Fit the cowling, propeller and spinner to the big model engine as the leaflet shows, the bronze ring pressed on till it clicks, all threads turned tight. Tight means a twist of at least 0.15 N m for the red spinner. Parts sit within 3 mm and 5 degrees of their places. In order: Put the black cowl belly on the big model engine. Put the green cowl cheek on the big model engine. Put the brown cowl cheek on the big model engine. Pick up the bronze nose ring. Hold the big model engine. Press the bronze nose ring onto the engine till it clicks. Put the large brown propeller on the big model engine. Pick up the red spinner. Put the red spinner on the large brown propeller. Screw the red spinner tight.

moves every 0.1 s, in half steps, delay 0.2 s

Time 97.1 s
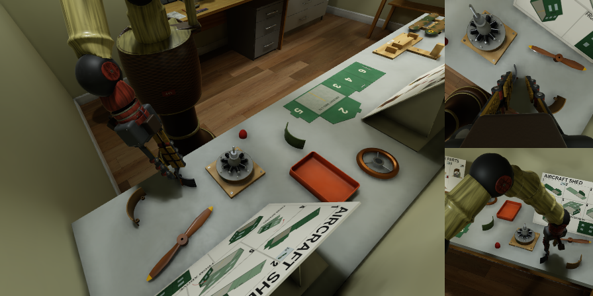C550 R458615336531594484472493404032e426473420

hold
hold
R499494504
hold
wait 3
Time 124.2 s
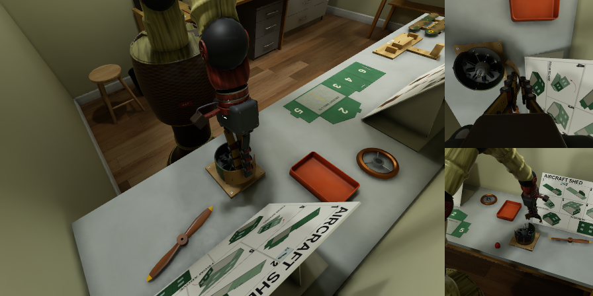C550 R507605327511596475558473423007e467463412

R519498549509434518500
R511498549513434519500
R507500550515434517500
R507504548514436515500
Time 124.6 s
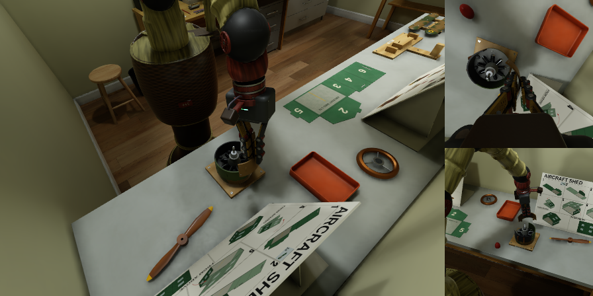C550 R513605336508599485589486456007e471463414

R506514546514438513500
R507522542513444511500
R503530528510462506500
R500534515505480503500
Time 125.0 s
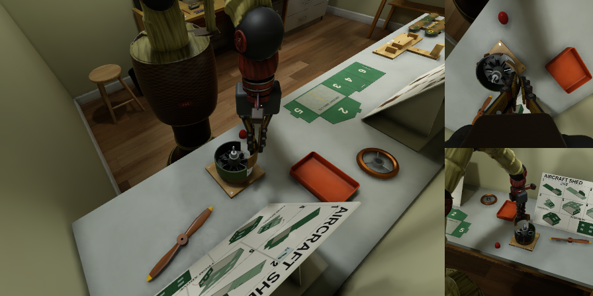C550 R515607345501600497600499498007e475464414

R497528505
R497516503
R499504502
hold
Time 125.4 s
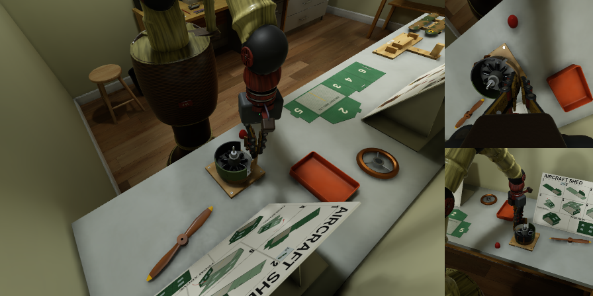C550 R515614348499600500599501512007e477468411

hold
hold
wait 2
R494496502
R494496500
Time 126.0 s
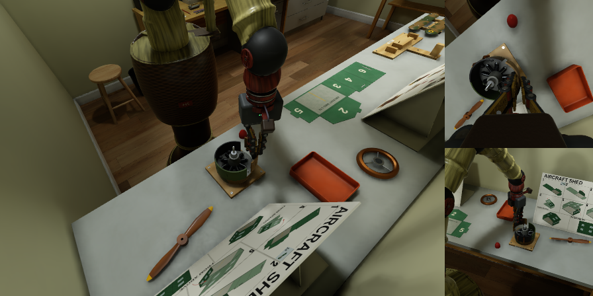C550 R516614348499600500599501511007e478469411

hold
R496498501
hold
hold
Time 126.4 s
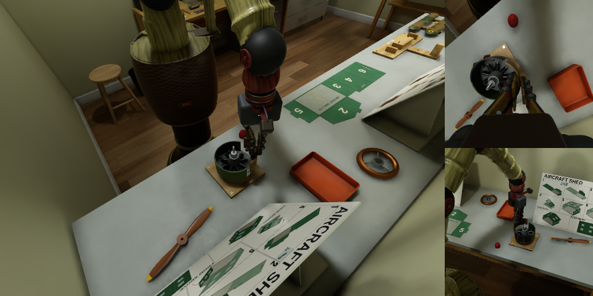C550 R515614348499600500599500511007e477469411

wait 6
R494498502502500499500
R490500501
R487502499
R487502499502502499500
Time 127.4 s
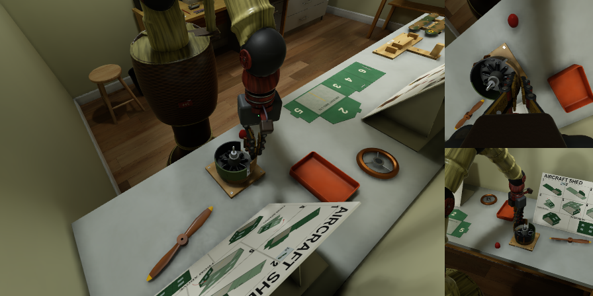C550 R515614348499600501599501511007e477469411

R488504501
R492506500
R496508501
R498508501
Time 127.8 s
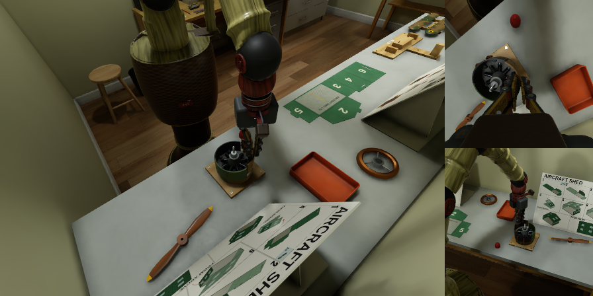C550 R513616348500600502599500510007e477469409

R499508502
R496508501
R496508501
hold
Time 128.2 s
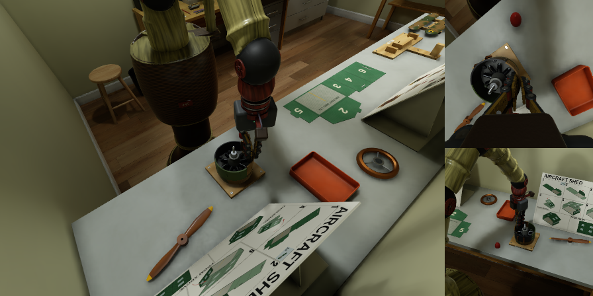C550 R513618348500600502599500511007e477471408

hold
R498500501500500500517
R498498501
hold
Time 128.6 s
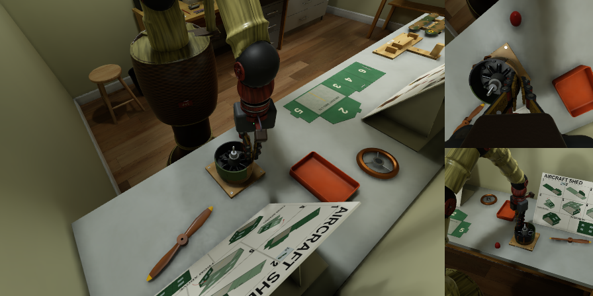C550 R513619348500600502599500511007e477471408

hold
R497498503
hold
hold
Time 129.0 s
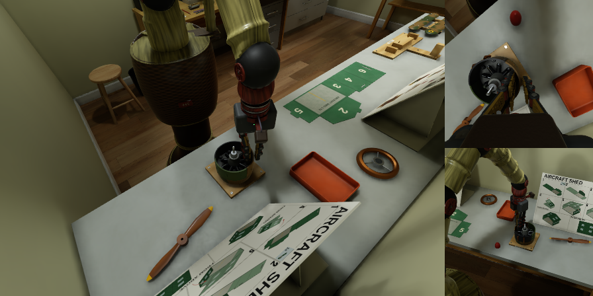C550 R513619347500600502599500510021e477472408

hold
hold
R498470501
R501444502499502498517
R517428502492512492500
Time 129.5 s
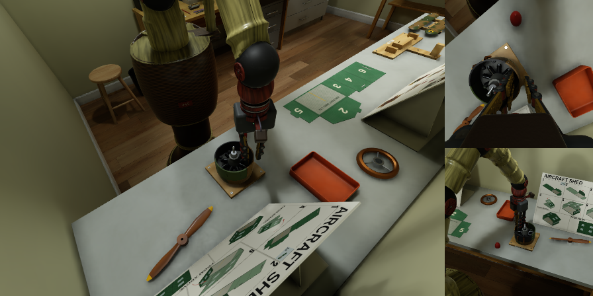C550 R513619348500600502599500511024e477472408

R536438503484526486500
R563454502475542478500
R581470499474554472500
R598488503480560470500
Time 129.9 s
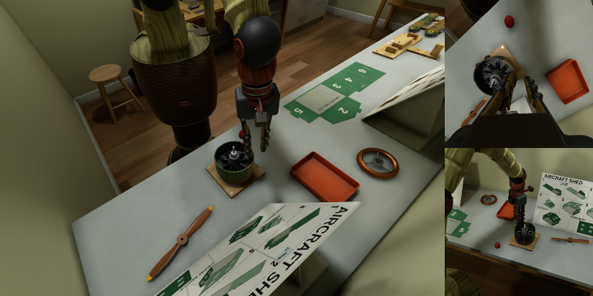C550 R516608348504600497600496502030e475464415

R611500503490564470500
R623512504500566469500
R632518504507566471500
R635522507513566472500
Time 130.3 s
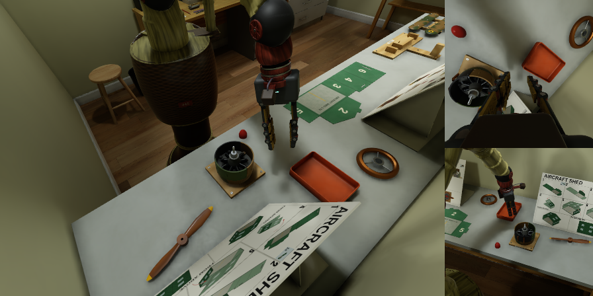C550 R535606348517596478591476466041e479462421

R635524509517566473500
R631524510520566474500
R627524509522566475500
R619520509522566475500
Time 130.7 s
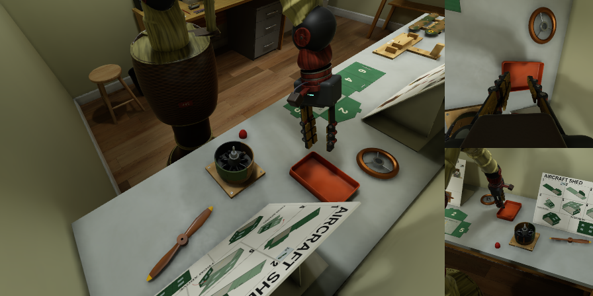C550 R562610349523594476560466427041e493471420

R606516509524566475500
R589510509525564477500
R572504507527564476500
R556502508525564479500
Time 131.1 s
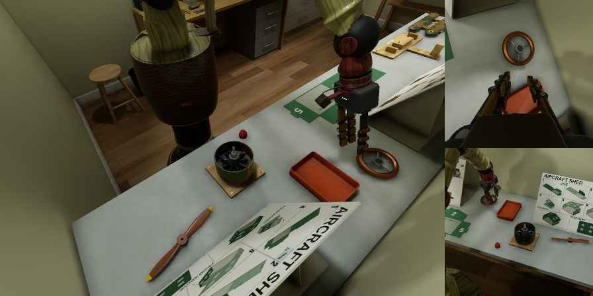C550 R583615350526594478522472406041e505482419

R545500506526560481500
R535506505521546486500
R525512501516532490500
R516514500
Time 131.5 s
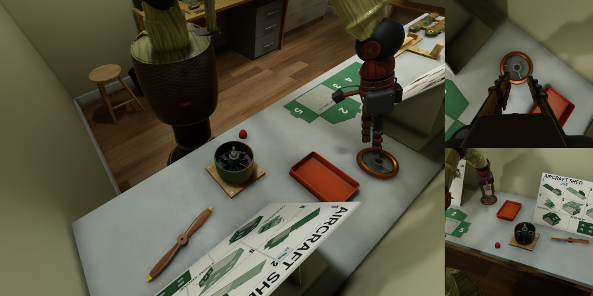C550 R598617351530594481475489404041e511489418

R506510500
R500504500499500498500
hold
hold
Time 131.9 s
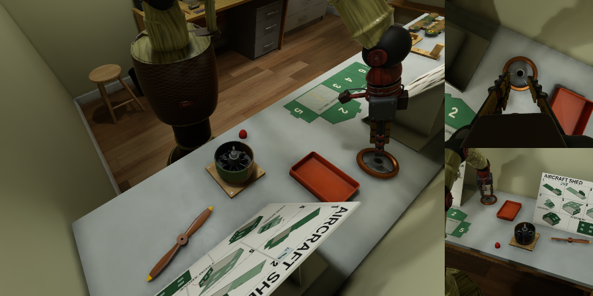C550 R603620351532594484457499410041e513493416

hold
hold
R503514495500500500500
R507534488
R509548487
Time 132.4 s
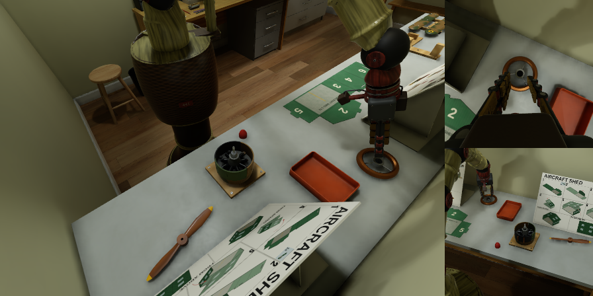C550 R603620351532593484457500410041e513493416

R511546489
R511534495
R506522498
R502506501
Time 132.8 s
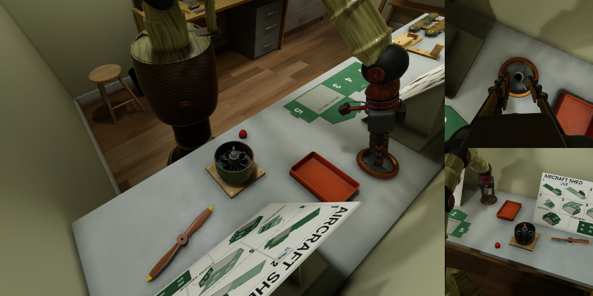C550 R605628349532594484456500410041e516501413

Re513516488
hold
R496496501500500500460
hold
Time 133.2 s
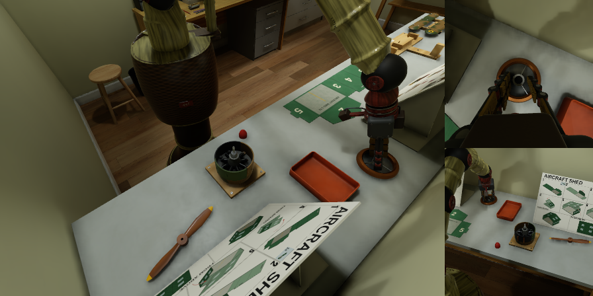C550 R607632348532593484457500410041e518504413

hold
hold
hold
hold
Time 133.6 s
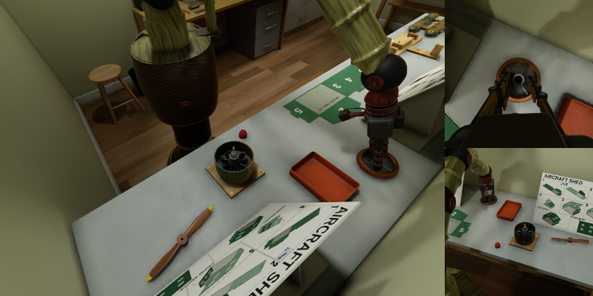C550 R607633348532593484456500410038e518504413

hold
hold
hold
hold
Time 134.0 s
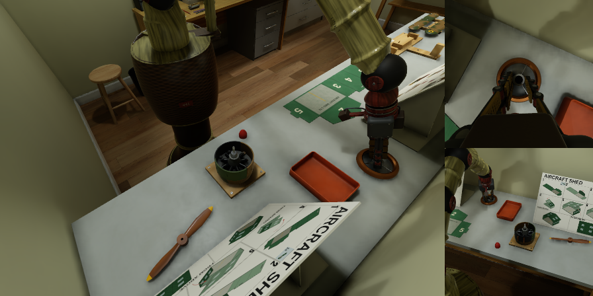C550 R607632348532593484456500410028e518504413

R494470502
R486444502
R457422501496502501500
R418426503495502505500
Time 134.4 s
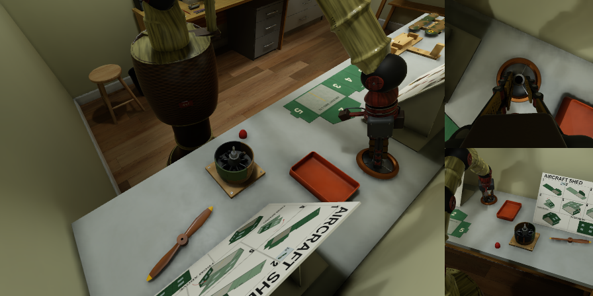C550 R606632348532593484457500410028e518503413

R387436502493502506500
R369448500494502508500
R363458500494502508500
R363462498492502508500
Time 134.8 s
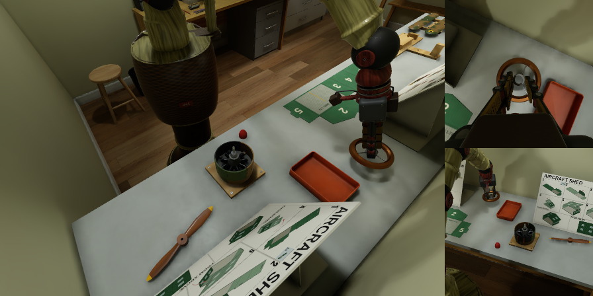C550 R593618348530593480456496410028e509487416

R361460498494502510500
R359460499494500510500
R361456498496500509500
R361458498496500509500
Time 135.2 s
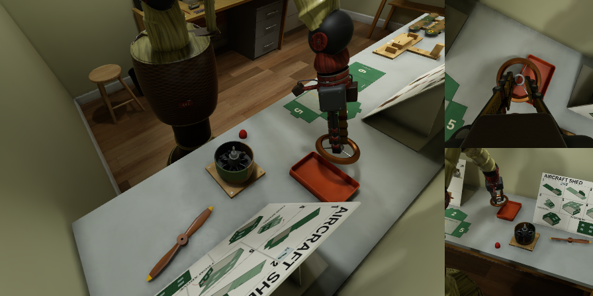C550 R566610348526593475455489411028e494472419

R362456496498500509500
R360458496500500508500
R360460496502500506500
R359466499505498503500
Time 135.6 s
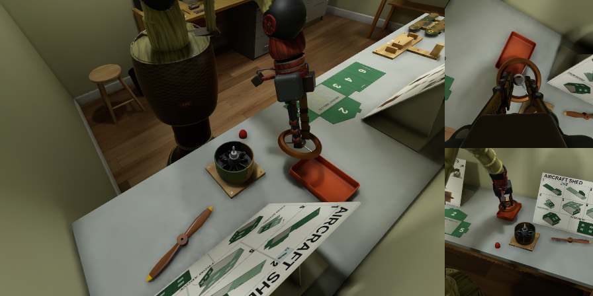C550 R539602347522594473456485411028e479460424

R365480499511496495500
R378496502515496488500
R405518501516496483500
R432534502515496486500
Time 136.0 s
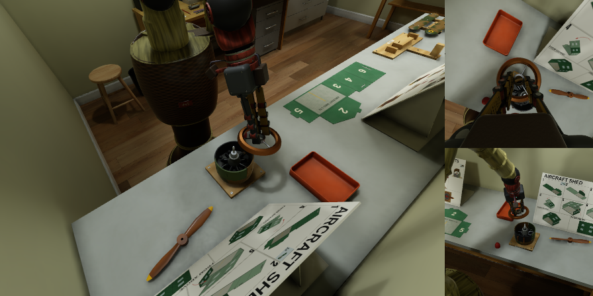C550 R512596347522595476458487410028e464453427

R463544502510496491500e488530454
R486544502e502528460
R496532501498500501500e507520473
R499520502e505516482
